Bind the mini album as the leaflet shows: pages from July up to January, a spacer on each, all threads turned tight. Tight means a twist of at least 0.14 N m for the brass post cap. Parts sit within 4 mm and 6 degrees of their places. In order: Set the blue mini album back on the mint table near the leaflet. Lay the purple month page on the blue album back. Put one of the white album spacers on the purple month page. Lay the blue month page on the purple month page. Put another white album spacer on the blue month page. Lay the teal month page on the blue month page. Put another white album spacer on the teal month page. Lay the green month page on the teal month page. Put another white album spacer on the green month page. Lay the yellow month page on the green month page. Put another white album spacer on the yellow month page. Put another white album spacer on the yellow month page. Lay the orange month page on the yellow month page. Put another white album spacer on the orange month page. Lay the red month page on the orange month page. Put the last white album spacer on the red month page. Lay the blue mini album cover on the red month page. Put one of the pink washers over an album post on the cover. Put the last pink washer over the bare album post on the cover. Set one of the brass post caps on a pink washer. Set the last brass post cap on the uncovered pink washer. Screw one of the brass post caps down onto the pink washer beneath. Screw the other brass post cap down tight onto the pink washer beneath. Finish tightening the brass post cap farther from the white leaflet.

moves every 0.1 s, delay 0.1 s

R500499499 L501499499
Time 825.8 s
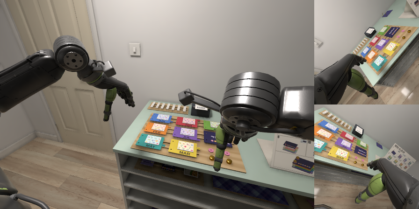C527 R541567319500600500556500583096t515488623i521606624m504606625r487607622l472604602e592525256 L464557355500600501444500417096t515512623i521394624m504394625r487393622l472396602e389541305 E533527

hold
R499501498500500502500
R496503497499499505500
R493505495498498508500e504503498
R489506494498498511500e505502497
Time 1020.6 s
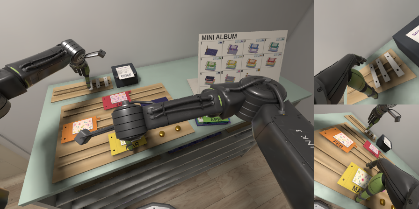C545 R470605319500600501463499593096t515490624i524603625m506604625r490540566l479539560e554553310 L405603399487599497541503409096t515512623i521394624m504394626r488393622l472395602e395552305 E506546

R501515500
R501513499
R501509499
R501504499
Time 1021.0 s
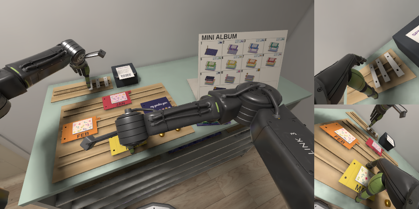C545 R470611319500600501463499593096t515490624i524603625m506604625r490540566l479539560e555557309 L405603399487599497541503409096t515512623i521394624m504394626r488393622l472395602e395552305 E506546

hold
hold
Rt500507501i500496500m500494500
Rt500513501i500490500m500488500
Rm500488500
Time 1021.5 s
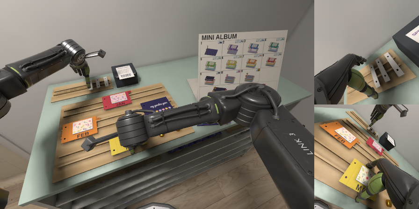C545 R470612319500600501463499593096t515491624i524601626m506603625r490540566l479539560e555558309 L405603399487599497541503409096t515512623i521394624m504394626r488393622l472395602e395552305 E506546

Rt500502501i500499499m500501500
Rt500503501i500504500m500501500r500500499l500500499
Rt500508502i499501502m500499501r500500497l501500497
R500498500t500511502m500495500
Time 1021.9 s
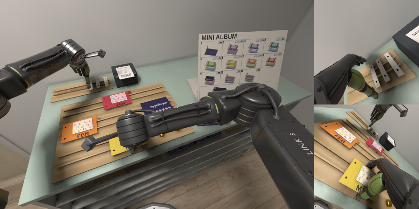C545 R470612319500600501463499593089t515495625i524599625m506598625r490540566l479539560e555558309 L405603399487599497541503409096t515512623i521394624m504394626r488393622l472395602e395552305 E506546

R500492500r500500497
R501484499t500510501i500496501m500493500r500500497l501500497
R504474499r500500497
R509469501500501500500r500500497e508480501
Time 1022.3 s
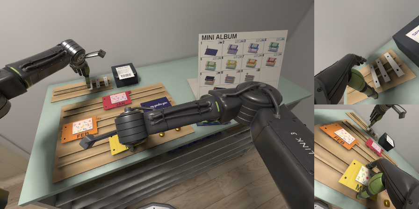C545 R470608319500600501463499593087t515497625i523599626m506598625r490540562l479539556e555556309 L405603399487599497541503409096t515512623i521394624m504394626r488393622l472395602e395552304 E506546

R521469506500503500500r500500497l500500498
R533472510500504500500
R542482513500505500500
R548493514500505500500r499501498l500501498 L502498499
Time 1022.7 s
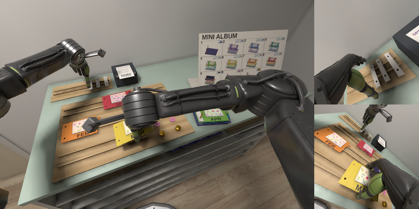C545 R478595322500600501466499594087t515496625i523598627m506597625r491540559l479539553e563548309 L405602399487599497541503409096t515512623i521394624m504394626r488393622l472395602e395551305 E506546

R550498514500504500500
R549499514500505500500e546499484
R549499515500505500500
R549499515500505499500r500501499l500501499
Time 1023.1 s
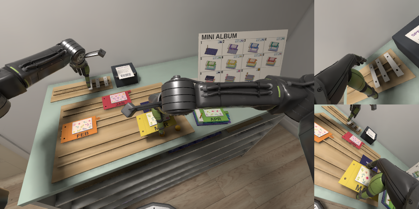C545 R499594328500600501473499596087t515496625i523598627m506597625r490541557l479540552e583549303 L405602399487599497541503409096t515512623i521394624m504394626r488393622l472395602e395551304 E506546

R550500515500505499500
R550499515500504500500
R549499515500504500500e534499473
R549499515500505500500r500502499l500501500
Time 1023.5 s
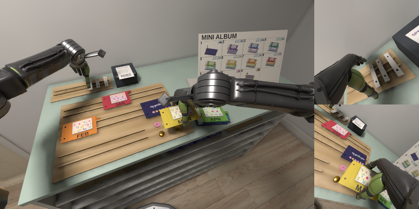C545 R521594335501600501480499598087t515496625i523598627m506597625r490541556l478541551e600550293 L405602399487599497541503409096t515512623i521394624m504394626r488393622l472395602e395552304 E506546

R549499515500505500500
R549499515500505500500
R548499514500505500500
R546499514501504500500
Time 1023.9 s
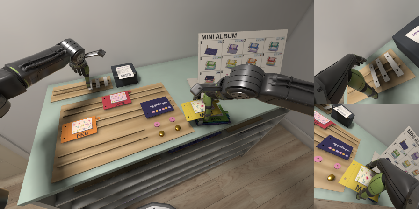C545 R542594342501600501487499599087t515496625i523598627m506597625r490543556l478542551e613550281 L405602399487599497541503409096t515512623i521394624m504394626r488393622l472395602e394551305 E506546

R539499512501504499500e512498482
R532499509500503499500
R524498507500502500500
R517500505500502500500
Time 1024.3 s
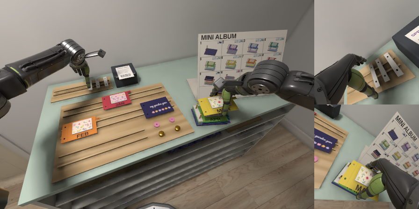C545 R559594348501600501493499600087t515496625i523598627m506597625r490543556l478542551e619550272 L405602399487599498541503409096t515512623i521394624m504394626r488393622l472395602e394552305 E506546

R508499502
hold
R500498499
hold
R500499499
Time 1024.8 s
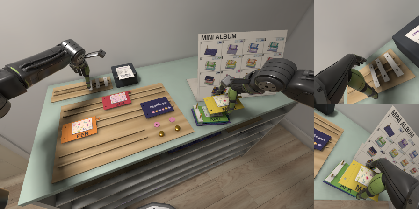C545 R564594349501600501495499600087t515496625i523598627m506597625r490543556l478542551e620551270 L405603399487599497541503409096t515512623i521394624m504394626r488393622l472395602e394552305 E506546

R499500499500500502500
R499500499500499504500
R500501499500499506500
R499502498499500508500
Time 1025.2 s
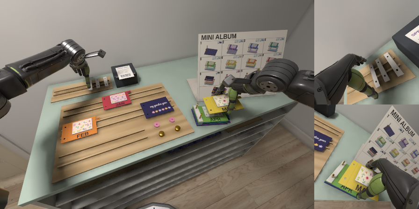C545 R564594349497600501494499600087t515496625i523598627m506597625r490543556l478542551e620551270 L405602399487599497541503409096t515512623i521394624m504394626r488393622l472395602e394552305 E506546

R499502498499500509500
R499501499500499508500
R500500499500499506500
R500500499500500505500
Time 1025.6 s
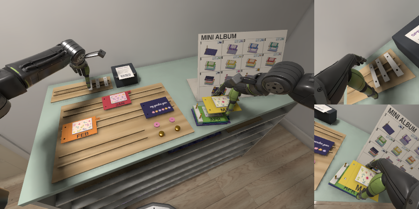C545 R563595349485599500493499600087t515496625i523598627m506597625r490543556l478542551e622553267 L405602399487599497541503409096t515512623i521394624m504394626r488393622l472395602e394552305 E506546

hold
hold
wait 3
R499499499
hold
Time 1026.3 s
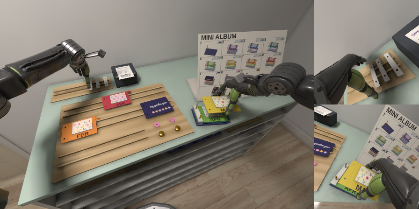C545 R563596349482598500493499600087t515496625i523598627m506597625r490543556l478542551e622553266 L405602399487599497541503409096t515512623i521394624m504394626r488393622l472395602e394552305 E506546

hold
hold
R495500498499500500500
R489501498499500501500
R485503498499500502500
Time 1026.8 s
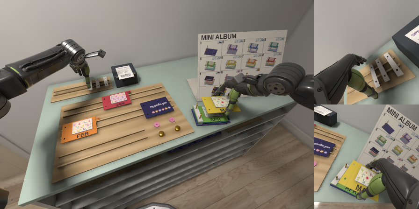C545 R562596349482598500493499600087t515496625i523598627m506597625r490543556l478542551e622553266 L405602399487599497541503409096t515512623i521394624m504394626r488393622l472395602e394552305 E506546

R485504499
R490505499499499501500
R496507498
R499507499
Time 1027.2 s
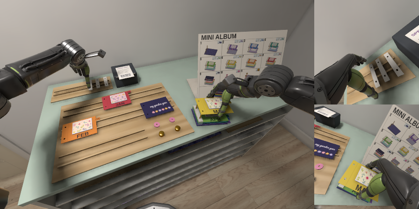C545 R556598349480598498493501600087t515496625i523598627m506597625r490543556l478542551e620555269 L405603399487599497541503409096t515512623i521394624m504394626r488393622l472395602e395552305 E506546

R500506499
R500505499
R500504499
R500502499
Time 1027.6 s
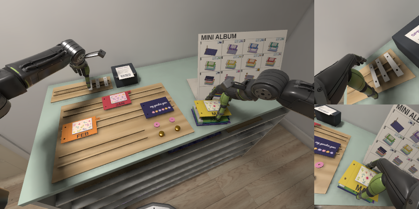C545 R555601348480598498492501600087t515496625i523598627m506597625r490543556l478542551e620556270 L405602399487599497541503409096t515512623i521394624m504394626r488393622l472395602e394552305 E506546

hold
hold
R501499499
hold
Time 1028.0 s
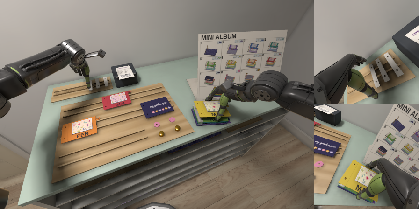C545 R555602348480598498492501600087t515496625i523598627m506597625r490543556l478542551e620556270 L405602399487599497541503409096t515512623i521394624m504394626r488393622l472395602e394552305 E506546

R501500499
R500501499
R500501499
R500501499
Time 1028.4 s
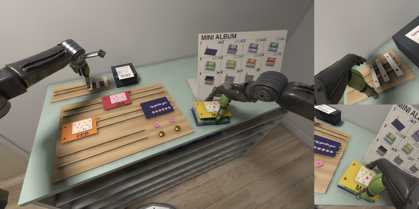C545 R556603348480598498493501600086t515496625i523598627m506596625r490543556l478542551e620556269 L405602399487599497541503409096t515512623i521394624m504394626r488393622l472395602e394552305 E506546

hold
hold
R500499499
hold
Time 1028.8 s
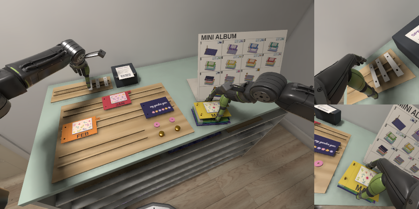C545 R556603348480598498492501600086t515496625i523598627m506596625r490543556l478542551e620557269 L405602399487599497541503409096t515512623i521394624m504394626r488393622l472395602e394552305 E506546

R500500499 L500500499
R500504499e501498499 L499504500499500500500
R500508499 L499509501
R500509499 L499513501499500500500
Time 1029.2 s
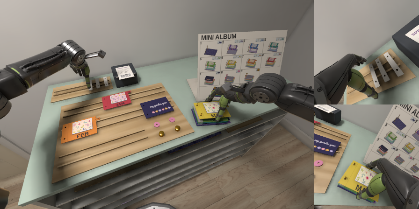C545 R556604348480598498492501600086t515496625i523599627m506596625r490543556l478542551e620557269 L405604399487599497541502409096t515512623i521394624m504394626r488393622l472395602e395552305 E506546

R500509499 L500515500499501499500
L501512500499501499500
L500509499
hold
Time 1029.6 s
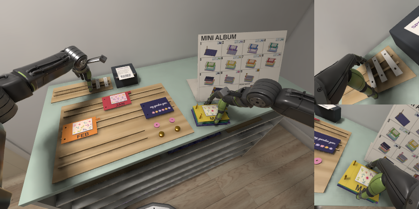C545 R556608348480598498493501600086t515496625i523598627m506596625r490543556l478542551e620558269 L405610399488599495541500409096t515512623i521394624m504394626r488393622l472395602e396555306 E506546

hold
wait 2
L500499499
L499499499
hold
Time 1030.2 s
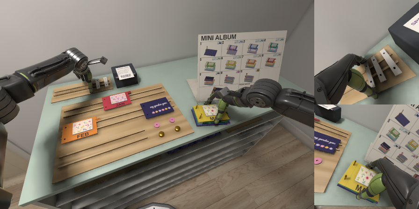C545 R556608348480598498492501600086t515496625i523598627m506596625r490543556l478542551e620558269 L405612399488599495541500409096t515512623i521394624m504394626r488393622l472395602e396556306 E506546

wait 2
R500500499t500505501i500499500m499497500 Lt500489501i500512501m500512500r500512500l500509505
Rt499500500i500501500m500499500
Rt500498500i500502500m500502500 Lt500487501i500513501m500511500r500511500l500509504
Rt500497499m500505500 Lt500498501i500500501m500498500
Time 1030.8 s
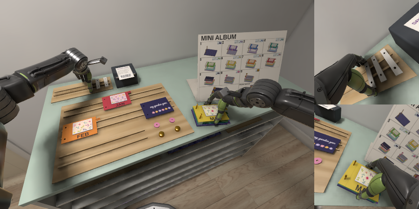C545 R556608348480598498492501600087t515495625i523598627m506596625r490543556l478542551e620558269 L404612399488599495541500409087t515505624i521403625m504403626r488403622l472402606e396556306 E506546

Rt500495499i500503499m500510500r500499502l500499501 Lt500493502i500503501m500497500
Rt500495499i500504499r500497503l501497503 Lt501487502i500507502m500499500
Rt500496499i500504499m500505500r500499505l500499504 Lt501485502i499509501l500499500
Rt500498499i500503499r500499504l500499503 Lm500503500
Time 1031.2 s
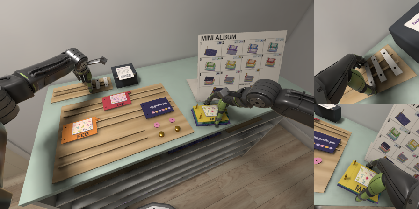C545 R556609348480598498493501600096t515490624i524602626m506605625r490542557l478541552e620558269 L404612399488599495541500409085t515503625i521402625m504403626r488406622l472406607e396556306 E506546

Rr500501505l500501504 Lt501488501i499511501r500501500l500501501
Ri500501500r500499505l501499505 Li500512502
Rt500499500i500502499
Rr500499503
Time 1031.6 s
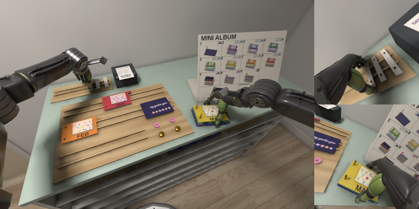C545 R556609348480598498492501600096t515488623i523603625m506606625r490541563l478540557e620558269 L404612399488599495541500409083t515501625i521401625m504405626r488407622l472406607e396556306 E506546

hold
Ri500501500
hold
hold
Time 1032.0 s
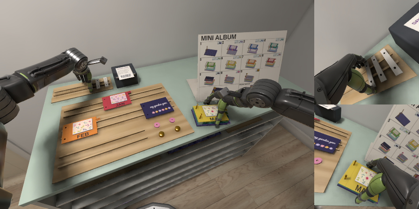C545 R556608348480598498492501600096t515488623i524606624m506606625r490540566l479539559e620558269 L405612399488599495541500409083t515501625i521401625m504406626r488407622l472406608e396556306 E506546

R500495499 L500495499
R500487499 L501487499
R502478499 L502476499
R505470499501500499500 L503468498
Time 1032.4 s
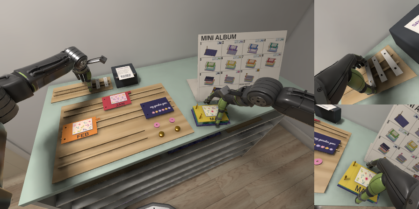C545 R555606348480598498492501600096t515488623i524606624m506606625r490540566l479539559e620557269 L405609399488599495541500409083t515501625i521401625m504406626r488407622l472406608e396555306 E506546

R515469498501500497500 L509462495500502500500
R530475498500500495500 L518458492500503500500
R543484498500500494500 L529460488500503500500e502482501
R549492498501500493500 L538469484500503501500e504483502
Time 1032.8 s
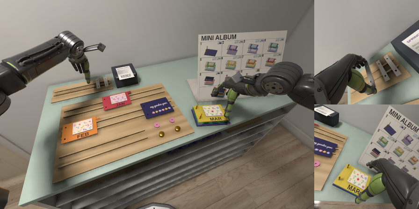C545 R563595348484599498492500600096t515488623i524606624m506606625r490540566l479539559e622553266 L409594398488599496539501408083t515501625i521401625m504406626r488407622l472406608e395549305 E506546

R551498497501500493500e510497478 L545481481499503501500
R549499497501500494500e508497480 L548490480499503500500
R545499498501500494500e506498483 L549496479500503500500
R537500498500500495500e504500487 L549499479500503500500
